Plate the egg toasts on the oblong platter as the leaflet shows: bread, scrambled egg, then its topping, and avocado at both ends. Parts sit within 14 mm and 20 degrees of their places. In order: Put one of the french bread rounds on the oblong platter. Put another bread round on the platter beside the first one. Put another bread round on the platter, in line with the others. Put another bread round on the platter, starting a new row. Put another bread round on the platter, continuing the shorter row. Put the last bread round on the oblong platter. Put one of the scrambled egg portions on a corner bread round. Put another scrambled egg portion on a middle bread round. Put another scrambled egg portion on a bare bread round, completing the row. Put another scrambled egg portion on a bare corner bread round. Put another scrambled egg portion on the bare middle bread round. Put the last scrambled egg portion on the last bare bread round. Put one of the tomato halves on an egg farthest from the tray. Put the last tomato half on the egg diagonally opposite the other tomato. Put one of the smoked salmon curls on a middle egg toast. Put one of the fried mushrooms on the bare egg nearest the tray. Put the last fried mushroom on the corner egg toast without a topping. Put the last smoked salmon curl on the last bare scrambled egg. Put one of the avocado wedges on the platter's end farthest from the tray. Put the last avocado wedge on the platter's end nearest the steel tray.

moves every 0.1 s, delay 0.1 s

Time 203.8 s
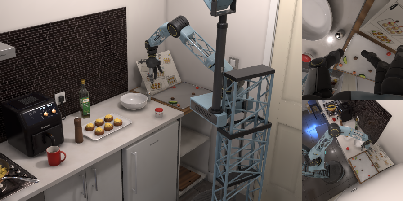C525 R507799995506600497533500594052t500461676i530624657m500537679r470625657e544670905

R537513545501515502500
R536516543501515502500
R536517543502515502500
R537519543502515502500
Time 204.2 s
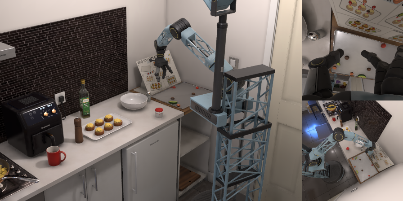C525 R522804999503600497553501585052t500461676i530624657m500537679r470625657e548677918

R536521542502514501500
R535523541502513501500
R533525540502511501500
R531526537502509501500
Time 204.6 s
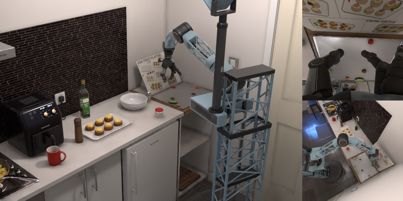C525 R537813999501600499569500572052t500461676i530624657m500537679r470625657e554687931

R527526532501506501500
R521525525501504501500
R516523519
R510519512501501501500
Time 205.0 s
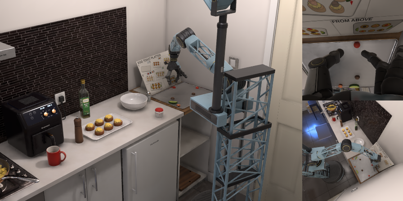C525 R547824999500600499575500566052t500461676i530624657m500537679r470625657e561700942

R505514507
R502508503
R500502501501500500500
R500499500
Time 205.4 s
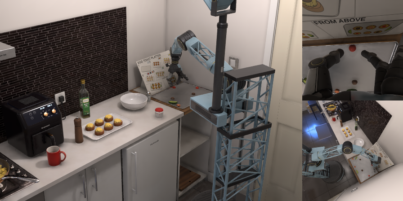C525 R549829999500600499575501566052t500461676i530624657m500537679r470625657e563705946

hold
Rt500502500m500497500
Rt500505500m500494500
hold
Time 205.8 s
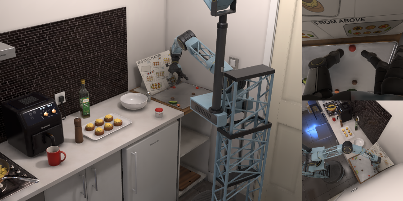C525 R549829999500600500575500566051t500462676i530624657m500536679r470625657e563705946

Rt500505500m500495500
Rt500502500m500496499
Rt500503499i500496504m500494498r500497503
Rt500501500i500500499m500499500r500500499
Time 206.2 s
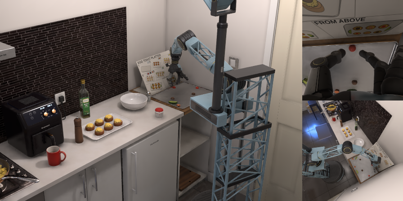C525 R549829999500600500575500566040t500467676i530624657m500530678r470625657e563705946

Rt500501500i500501499r500500499
Rr500502498
Rm500501500
hold
R500501500
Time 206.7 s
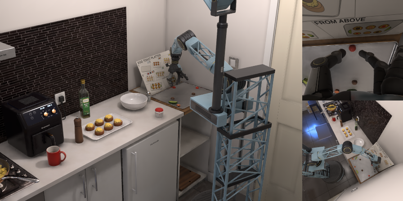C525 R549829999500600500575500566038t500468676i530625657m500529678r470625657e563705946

R499502500
R498504500e496505499
R499505500
R499506500
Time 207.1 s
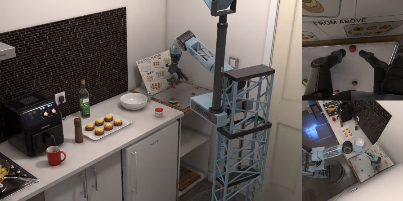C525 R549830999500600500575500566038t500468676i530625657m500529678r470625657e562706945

R500505501
R500505500
R500505500
R500506500
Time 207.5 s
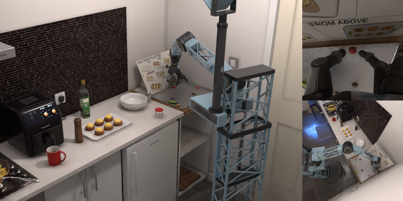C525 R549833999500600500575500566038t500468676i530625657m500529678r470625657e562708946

R501505500
R500504500
R500502500
R500502500
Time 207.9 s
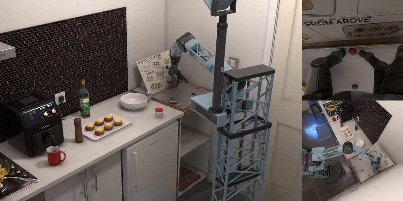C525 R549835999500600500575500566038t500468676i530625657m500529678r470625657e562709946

R501502500
R501502500
R500500500t500501500
hold
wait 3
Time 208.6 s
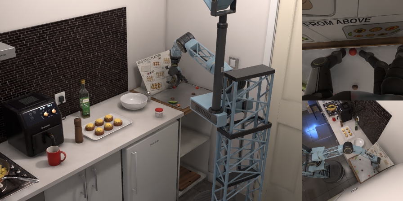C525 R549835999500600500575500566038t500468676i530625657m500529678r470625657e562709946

Rt500500501
R501500500t500503500m500497500
R501500499t500505500m500495500
R501500499t500505500
Rt500505500m500495500
Rt500505500m500495500
Rt500505500m500495500
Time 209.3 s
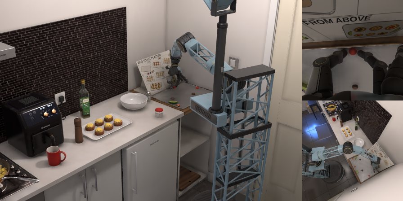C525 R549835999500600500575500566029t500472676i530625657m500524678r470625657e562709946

Rt500505500m500495500
Rt500505500m500495500
Rt500505500m500495500
Rt500501500m500499500
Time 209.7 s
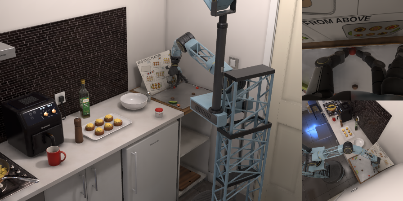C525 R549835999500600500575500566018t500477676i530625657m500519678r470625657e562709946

Rt500502499i500497503m500497498r500497503
Ri500494505r500494505
Rt500503499i500494505m500495499r500493506
Rr500496503
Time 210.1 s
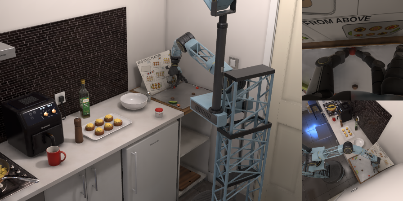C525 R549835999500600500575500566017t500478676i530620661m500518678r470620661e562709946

Ri500495503r500496503
Ri500496503r500496503
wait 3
R500501499
hold
hold
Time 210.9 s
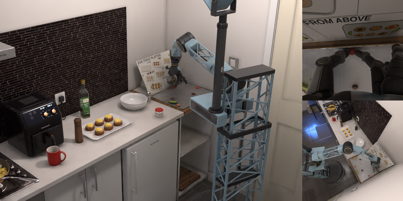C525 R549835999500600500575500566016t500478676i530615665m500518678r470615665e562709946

R500501500
hold
R500500500
R500493499i500499501r500499501
R499484496
R498474489
R495470480
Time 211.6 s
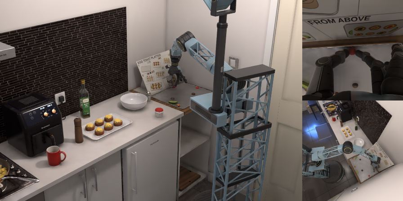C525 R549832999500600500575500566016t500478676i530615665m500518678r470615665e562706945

R491469468500499500500
R488471457500498499500
R486476450499497499500
R484480447499497500500
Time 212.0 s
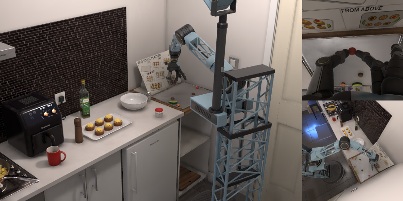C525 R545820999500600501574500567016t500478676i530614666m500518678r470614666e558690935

R484484447499496500500
R483486446499495499500
R482488446499494499500
R481489446499493499500e491473463
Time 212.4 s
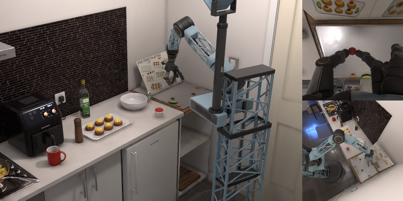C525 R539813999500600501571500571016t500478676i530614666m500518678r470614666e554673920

R480489446499493500500e492475463
R479490446499493500500
R478492447499493500500
R477493447499493499500
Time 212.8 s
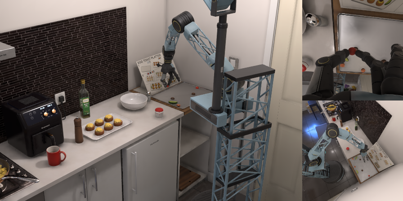C525 R531808989499600501563500578016t500478676i530614666m500518678r470614666e552662904

R476494448499493499500
R474494448499493500500
R474495448499494500500
R473495449500494500500
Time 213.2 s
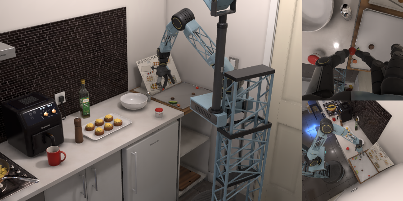C525 R521805967500600500555500584016t500478676i530614666m500518678r470614666e550654890

R471497449500493500500
R470497450499493500500
R470498451499493499500
R469499451499493500500
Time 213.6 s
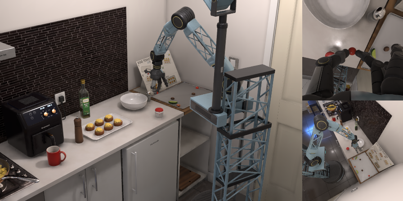C525 R509804946500600501547500588016t500478676i530614666m500518679r470614666e549650877

R467500451499493500500
R467500452499493500500e490501471
R466500453500493500500e489503471
R464501453500493500500
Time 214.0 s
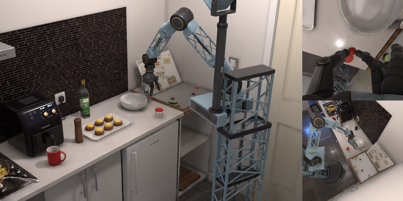C525 R496803926500600500538500593016t500478676i530614666m500518679r470614666e546649866

R464502455500493500500
R463502456499493500500
R462502456499493501500
R461503457500493501500
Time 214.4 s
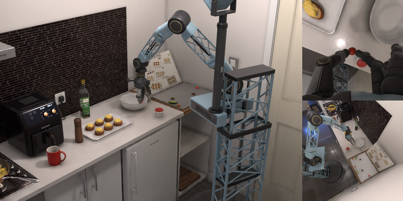C525 R480804907501600500528500596016t500478676i530614666m500518679r470614666e541651855

R461504458500493500500
R459504459500493500500
R458505460500493501500
R458505460500493501500
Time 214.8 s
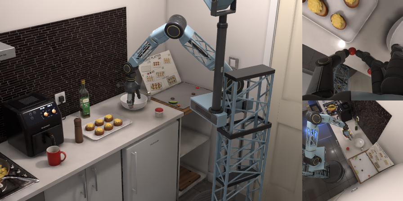C525 R464806889501600500518500598016t500478676i530614666m500518679r470614666e535656846

R458505461500493501500e483521480
R457506462499493500500
R456507463499494501500
R456508464500495501500
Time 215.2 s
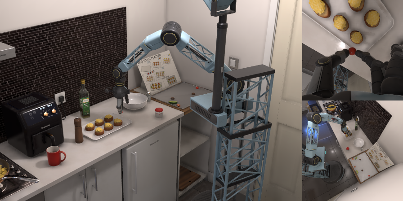C525 R446808873501600500508500600016t500478676i530614666m500518679r470614666e528665838

R456509464500495501500
R457510464500496501500
R459512468500497501500
R463513472500497501500
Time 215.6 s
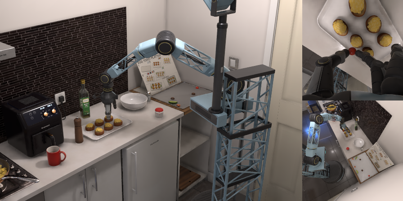C525 R427812858501600500501500600016t500478676i530614666m500518679r470614666e520678832

R470515478
R478517484
R487516491
R493513496
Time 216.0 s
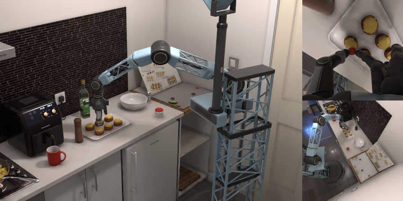C525 R414818848501600500498500600016t500478676i530614666m500518679r470614666e513691829

R498508499
hold
hold
hold
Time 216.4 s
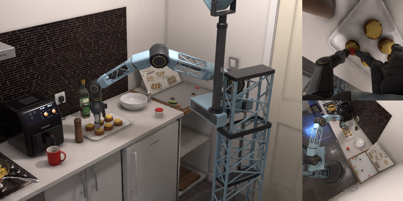C525 R412822847500600500498500600016t500478676i530614666m500518679r470614666e511695829

hold
hold
R500500500
R500502501
R500504501
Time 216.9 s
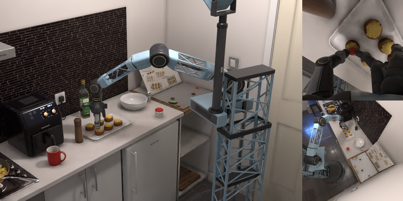C525 R412822847500600500499500600016t500478676i530614666m500518679r470614666e511695829

R501505501
R501505500
R501504500
R500504500
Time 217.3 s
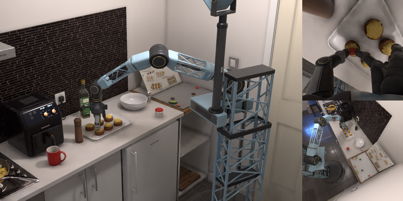C525 R412824847500600500499500600016t500478676i530614666m500518678r470614666e511696829

R500499500
hold
hold
R501500500
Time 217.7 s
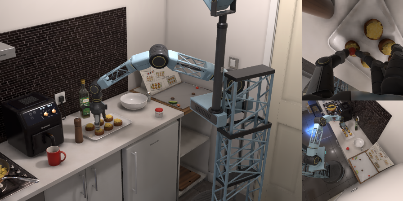C525 R412824847500600500499500600016t500478676i530614666m500518679r470614666e511696829

hold
hold
Rt500501500m500497499
R500500500500499500500t500501500m500499500
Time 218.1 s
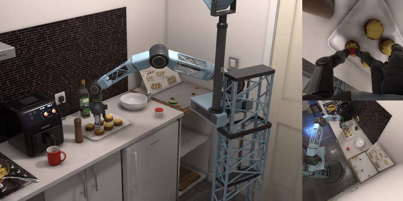C525 R412824847500600500499500600016t500478676i530614666m500518678r470614666e511696829

Rt500499500m500501500
hold
Rt500498500m500502500
hold
Rt500495500m500505500
Rt500494500i500505496m500507500r500505496
Rt500496500i500508494m500505500r500508494
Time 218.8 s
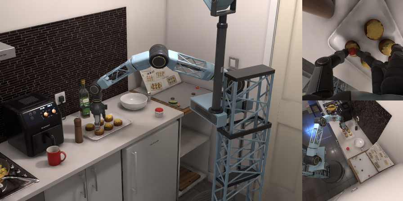C525 R412824847500600500498500600022t500476676i530614666m500521679r470614666e511696830

Ri500508493r500508493
R501498501i500506495r500506495
R501492501t500497499m500504499r500504497
R503483503500501500500
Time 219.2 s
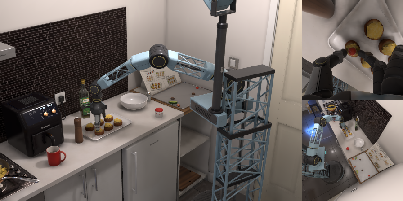C525 R412824847500600500498500600030t500472676i530620661m500525679r470622659e511696830

R508474508t500497500i500505496r500501499
R514469515500500500500t500498500m500502500
R523470526500499499500i500502498r500502498
R531475535500498499500i500501499
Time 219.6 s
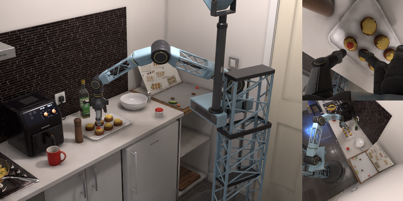C525 R415815850500600500498500600037t500469676i530624658m500529678r470623659e514688831

R537482541500497499500r500503497
R539487543500497498500
R539490543500496498500
R539492543500495498500
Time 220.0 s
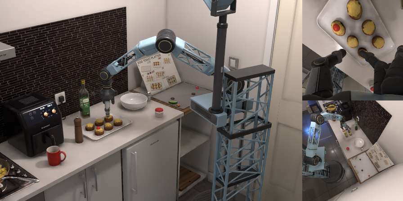C525 R430806866500600500495500600037t500468676i530625657m500529678r470622659e522673838

R539493543500494498500
R539493543500494497500
R539494543501493497500e513484518
R539495543501493497500e513485517
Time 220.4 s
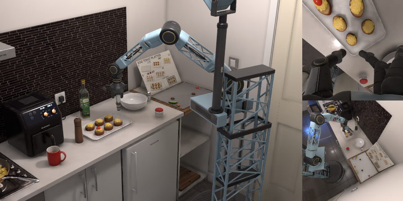C525 R446803884502600500486500599037t500468676i530625657m500529678r470622659e529664848

R540495543501493497500e513487519
R539495544501493497500
R540496544501492497500
R539496543501492497500
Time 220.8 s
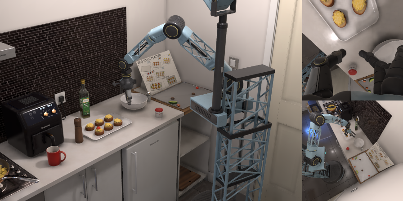C525 R464801904506600502474500597038t500468676i530625657m500529678r470622659e537656859

R540497543501493497500
R539497543501493497500
R539498543501493497500
R539498543501493498500
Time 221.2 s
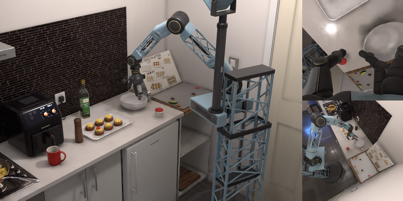C525 R479800920509600503465500594038t500468676i530625657m500529678r470622659e541653866

R540498543501492498500
R540499543501492497500
R539500543502493497500
R539500543502493498500
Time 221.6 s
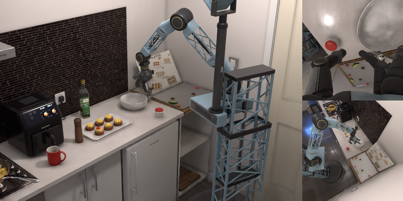C525 R495799938511599505454500589038t500468676i530625657m500529678r470622659e547651875

R540500542502493498500
R540500543501493498500e510500519
R540502543501492498500e510501520
R539503542502492498500e511501522
